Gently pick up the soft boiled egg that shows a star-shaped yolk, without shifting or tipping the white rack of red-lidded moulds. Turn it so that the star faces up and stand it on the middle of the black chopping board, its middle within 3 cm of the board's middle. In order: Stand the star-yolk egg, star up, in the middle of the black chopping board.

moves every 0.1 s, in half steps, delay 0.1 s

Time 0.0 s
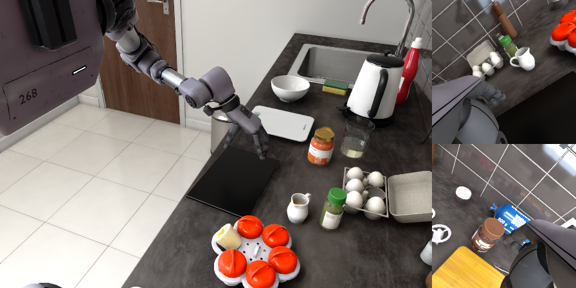C535 R488618262500600500593500464096t515488623i526605624m505606625r484606622l460602603e396611287 L524647451500600500407500536096t515512623i526395624m505394625r484394622l460398603e437597512

hold
B496497500
B485489500
B472479500
B463471500
B460469500
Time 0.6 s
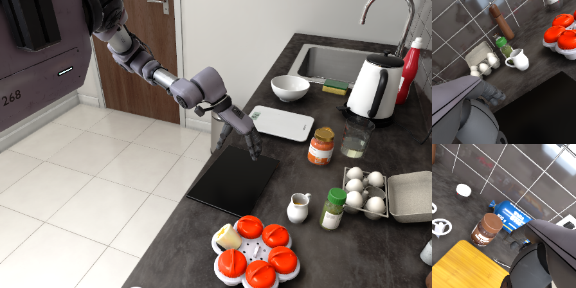C535 R476618258500600500593500464096t515488623i526605624m505606625r484606622l460602603e385611283 L512647448500600500407500536096t515512623i526395624m505394625r484394622l460398603e425597508

B466473500
B477482500
hold
hold
hold
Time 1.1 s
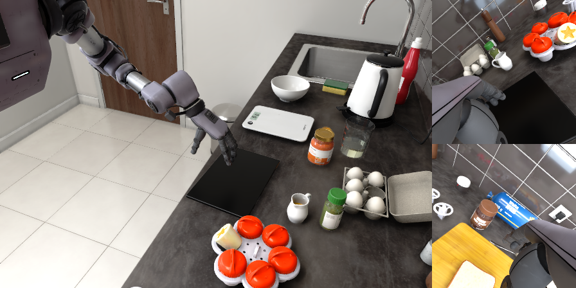C535 R464618254500600500593500464096t515488623i526605624m505606625r484606622l460602603e372611279 L500647444500600500407500536096t515512623i526395624m505394625r484394622l460398603e413597504

hold
hold
hold
L499498496501504498500t500498501i500502501m500502500r500502500l500502501
L499498489501508496500t500495501i499505501m500506500r501506500l501504502
L500494477502514492500t500491501i499509501m500509500r501509500l501506503
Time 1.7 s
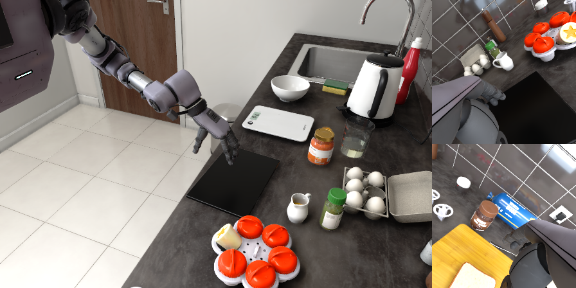C535 R464618255500600500593500464096t515488623i526605624m505606625r484606622l460602603e373611280 L500647444501600500407501538096t515511623i526396625m505395625r484395622l461399604e412598504

L498492468505520489500t500490501i499510500m500511500r501510500l501507503
L497490458506528485500t500489500i499510500m500511500r501511500l501506503
L496488453507532483500t500490500i499510500m500511500r501511500l501506503
L497486449505534481500t500489501i500505501m500503500r501506500l501506502
L497488449505534481500t500499500i500499500m500501500r500501500l500499499
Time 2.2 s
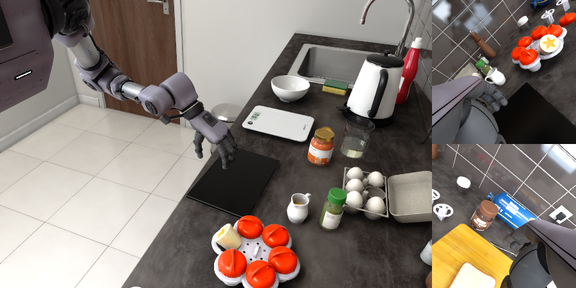C535 R464618255500600500593500464096t515488623i526605624m505606625r484606622l460602603e373611280 L500645434513599503419509557069t515495624i524412626m505411625r485411622l463409608e406611490

L495488449507534481500t500499500i500501500m500502500r500501500l500499500
L497488451507532483500t500489499i500505500m500504500l500501501
L497488449507534483500t501470496i499515499m500509499l501505502
L497488449505534481500t500502500i500499500m500501500
L497488449505536481500t500510500i500498499m500499500r500502500l500501500
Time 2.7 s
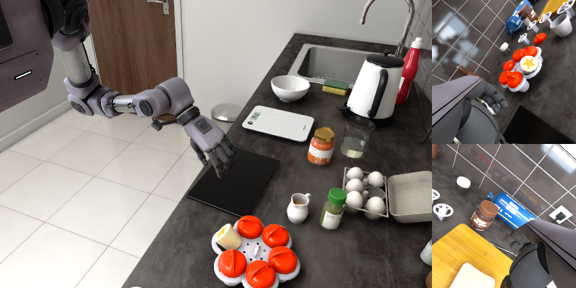C535 R464618255500600500593500464096t515488623i526605624m505606625r484606622l460602603e373611280 L499641421530595502442517580042t515476623i523421626m505417625r486413622l463412609e401621472

L496488453507534481500t499518501i501493500m500496501r500501500
L498488454507534483500m500498500l500500499
L497488449507534483500t500503500r500499500l500501500
L497488451507534481500
L497488451505534481500
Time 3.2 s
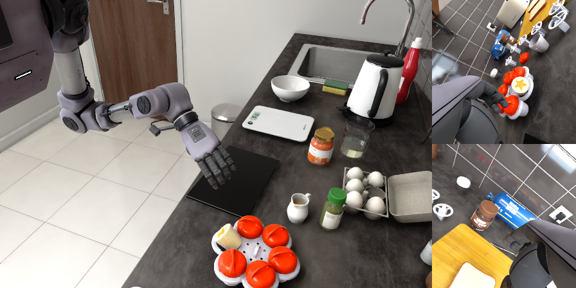C535 R464618255500600500593500464096t515488623i526605624m505606625r484606622l460602603e373611280 L499638408546589496472519594064t515493624i524414626m505413625r486414622l464413609e401626456

L496488453505534483500
L498488454507534483500
L499490452507534481500
L499494450505534481500
L495508451505534483500
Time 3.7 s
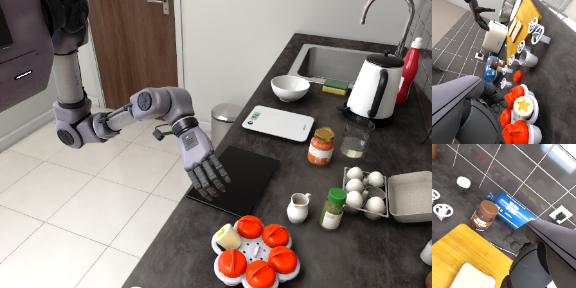C535 R464618255500600500593500464096t515488623i526605624m505606625r484606622l460602603e373611280 L499635396557581485504515599064t515493625i524414626m505413625r486413622l464414609e403629443

L493524450507534483500
L492536454506530485500
L492540461506526487500
L493532471503518490500
L495522482502510494500
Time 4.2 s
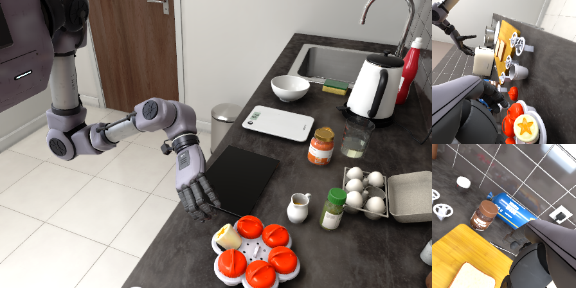C535 R464618255500600500593500464096t515488623i526605624m505606625r484606622l460602603e373611280 L497642384562573473532508594064t515493625i524414626m505413625r486413622l464414609e402628432

L498510493501504496500
L499504498
hold
hold
L504504499
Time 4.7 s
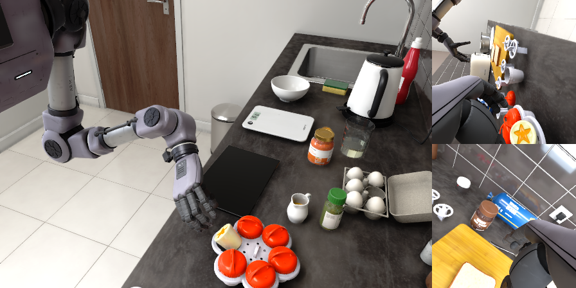C535 R464618255500600500593500464096t515488623i526605624m505606625r484606622l460602603e373611280 L497643382563572471535507594064t515493625i524414626m505413625r486413622l464414609e401628430

L507508498
L512514495500502500500
L517522490
L524528488
L526530488
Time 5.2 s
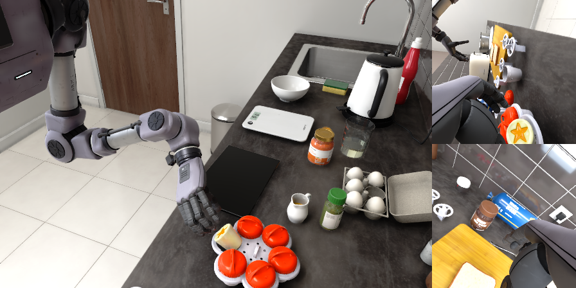C535 R464618255500600500593500464096t515488623i526605624m505606625r484606622l460602603e373611280 L500647380563572471535507593064t515493625i524414626m505413625r486413622l464414609e404629430

L522528489
L519522491
L517518492
L516518494
L512514495
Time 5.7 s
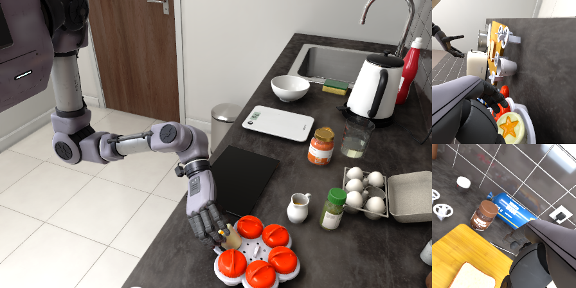C535 R464618255500600500593500464096t515488623i526605624m505606625r484606622l460602603e373611280 L505653378563572471535507593064t515493625i524414626m505413625r486413622l464414609e409629430

L507510496
hold
hold
hold
L500500500t500497500i500503500m500503500r500503500l501504500
Lt500493500i499506500m500507500r501507500l501507500
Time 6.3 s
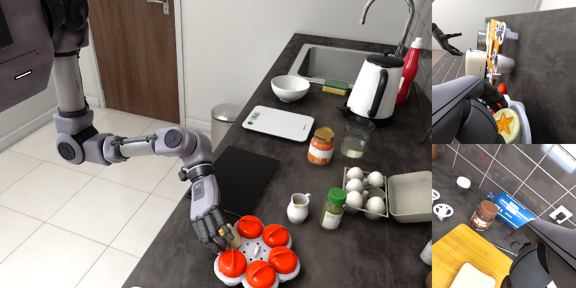C535 R464618255500600500593500464096t515488623i526605624m505606625r484606622l460602603e373611280 L506655377563572471535507593063t515492624i524414626m505414625r486414622l464415609e410629430

Lt500490500i499509500m500510500r501510500l502509500
Lt500489500i499511500m500511500r501511500l502509500
Lt500498500i500503500m500503500r500505500l501504500
Lt500496500i500502500m500501500r500505500l501504500
Lt500495499i500502499m500501499r500504500l501503500
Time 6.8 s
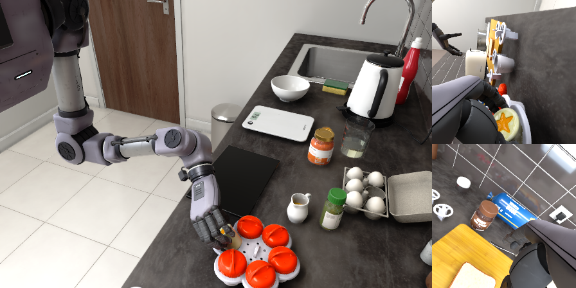C535 R464618255500600500593500464096t515488623i526605624m505606625r484606622l460602603e373611280 L506655377563572471535507593047t515485625i523423626m505423625r487425622l466425609e410629430

hold
Lm500502500l500502500
Lm500502500r500501500
hold
L500496500i500502500l500501500
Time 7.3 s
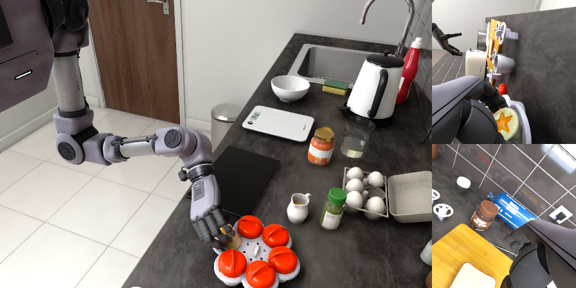C535 R464618255500600500593500464096t515488623i526605624m505606625r484606622l460602603e373611280 L506655377563572471535507593044t515483624i523424625m505423625r487429622l467429609e410629430

L500490500
L498478501
L495468503499500502500t500496500
L496460505504500509500
L500454508509502519500
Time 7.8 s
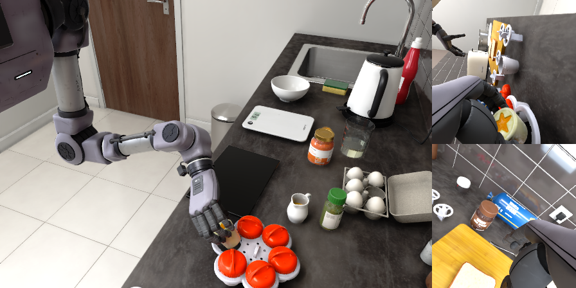C535 R464618255500600500593500464096t515488623i526605624m505606625r484606622l460602603e373611280 L505649378561574471535507593044t515482624i523424625m505423625r487430622l467429609e411629429

L502454509512500526500i500503500m500503500r500501500
L503460511511500528500l500501500
L502468509510500523500
L502478507508500515500t500495499r500501500
L499488502504500509500m500503499
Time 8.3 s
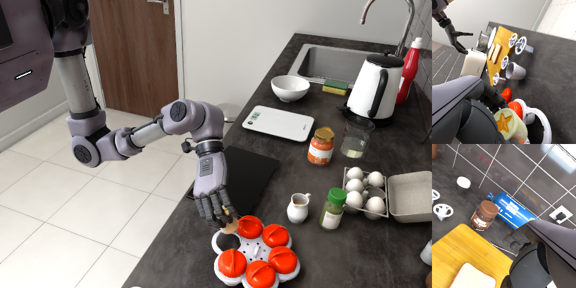C535 R464618255500600500593500464096t515488623i526605624m505606625r484606622l460602603e373611280 L506640380545586479534505594043t515482624i523425625m505424626r487431622l467430609e422628426

hold
Li500503500
hold
hold
L504500509501500502500
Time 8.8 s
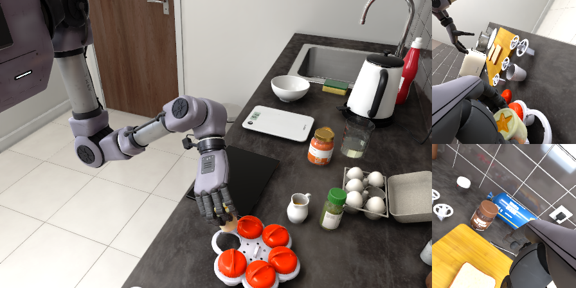C535 R464618255500600500593500464096t515488623i526605624m505606625r484606622l460602603e373611280 L505640380544587479534506594042t515482624i523425626m505424625r487431622l467430609e423628426

L504502522503500505500l500501500
L509502542504500507500
L512504561505500512500
L519504584507500519500
L523504599509500521500
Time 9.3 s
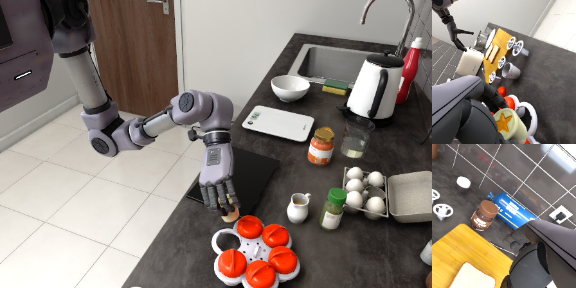C535 R464618255500600500593500464096t515488623i526605624m505606625r484606622l460602603e373611279 L507641393535592483534505594042t515482624i523425626m505424625r487431622l467431610e432628445

L525504613510500523500
L525506615510500523500
L525506615510500525500
L526508617510500525500
L526508617510500525500
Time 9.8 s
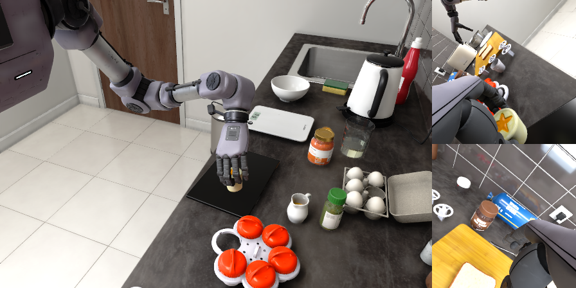C535 R464618255500600500593500464096t515488623i526605624m505606625r484606622l460602603e372611279 L513643423515599492533503594042t515482624i523425626m505425625r487431622l467431610e446611481

L523512612510500523500
L520530595509500519500
L518548579508500517500
L508556546506500510500
L505554520503500505500
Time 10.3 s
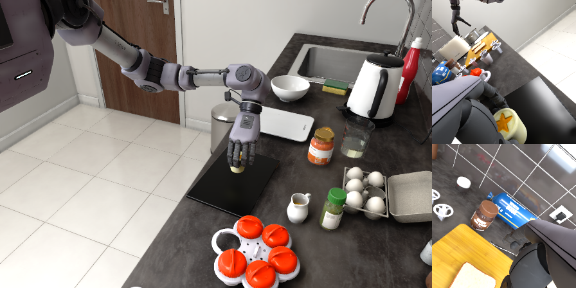C535 R464618255500600500593500464096t515488623i526605624m505606625r484606622l460602603e373611280 L518652445498600498532502595042t515482624i523425626m505425625r487431622l467431610e452604486

L501542504
L500528500
L500518500
L500514500
L500508500
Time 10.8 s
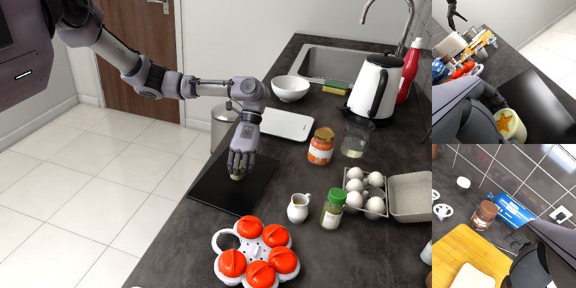C535 R464618255500600500593500464096t515488623i526605624m505606625r484606622l460602603e373611280 L518659446498600499532502595042t515482624i523425626m505425625r487431622l467431610e451607482

hold
hold
Lt500497500i500501500m500501500r500499500l500499500
Lt500502500i500497500m500497500r499493500l498493501
Lt500507500i501492500m500492500r499487500l497487500
Lt500509500i501491500m500492500r499487500
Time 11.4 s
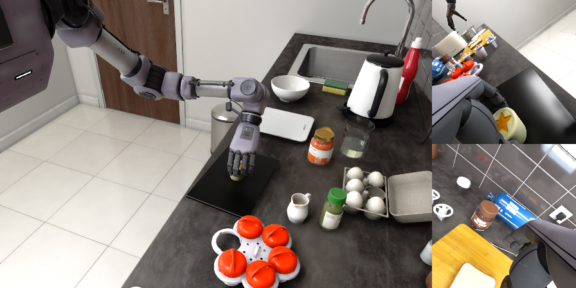C535 R464618255500600500593500464096t515488623i526605624m505606625r484606622l460602603e373611280 L518660446498600499532502595046t515483624i523423626m505422625r487427622l466427610e451607482

Li501493500m500494500r499490500l498491499
hold
Lt500501500
hold
L500496500t500502500i500498500m500497500r500498500l499497500
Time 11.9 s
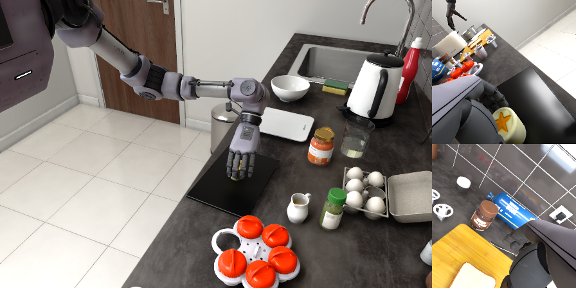C535 R464618255500600500593500464096t515488623i526605624m505606625r484606622l460602603e373611280 L518660446498600499532502595061t515491624i524415626m505415625r486415622l464415609e451607482

L500488500t500506500i501494500m500494500r499494500
L500472500t500509500i501491500m500491500r499491500l499496499
L498452501t500508500i501492500m500492500r499492500l499495498
L488436505l499495498
L472426513m500498500l499496499
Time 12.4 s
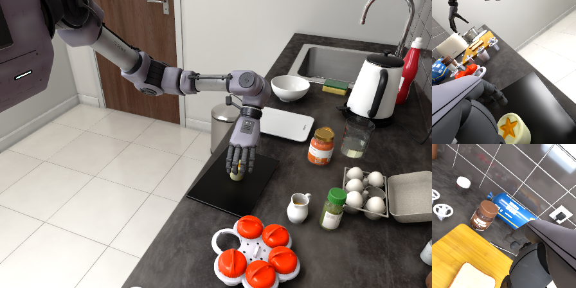C535 R464618254500600500593500464096t515488623i526605624m505606625r484606622l460602603e373611280 L517650446498600499533501595080t515501624i525406626m505405625r485405622l463408608e451603488

L460430516
L458440518
L466454511
L477470508
L488486505
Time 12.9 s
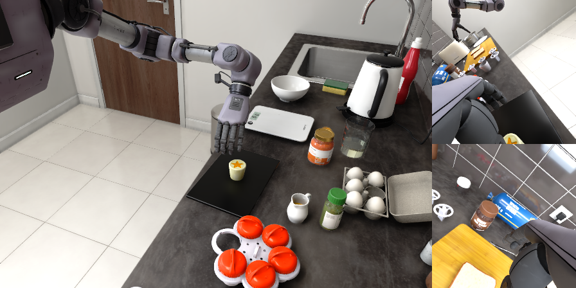C535 R464618255500600500593500464096t515488623i526605624m505606625r484606622l460602603e373611279 L508637450498600499533501595081t515501624i525405626m505405625r485405622l462406607e448583506

L495494503
L498498499500500500500
hold
hold
hold
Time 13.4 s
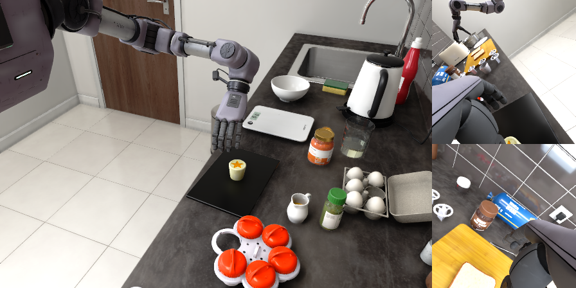C535 R464618255500600500593500464096t515488623i526605624m505606625r484606622l460602603e373611280 L507636450498600499533501595081t515501624i525405626m505405625r485405622l462406607e447581507

hold
hold
hold
hold
hold
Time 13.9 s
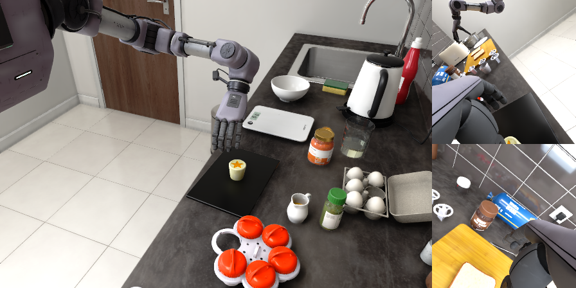C535 R464618255500600500593500464096t515488623i526605624m505606625r484606622l460602603e373611280 L507636450498600499533501595081t515501624i525405626m505405625r485405622l462406607e448581507

hold
hold
hold
hold
hold
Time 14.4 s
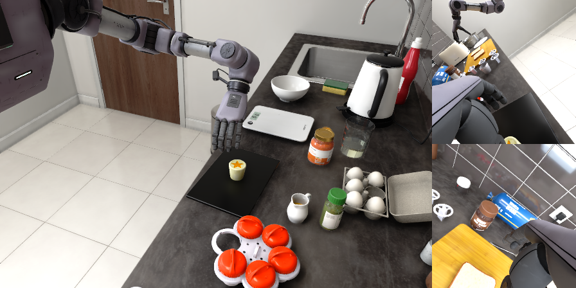C535 R464618255500600500593500464096t515488623i526605624m505606625r484606622l460602603e373611280 L507636450498600499533501595081t515501624i525405626m505405625r485405622l462406607e448581507

done
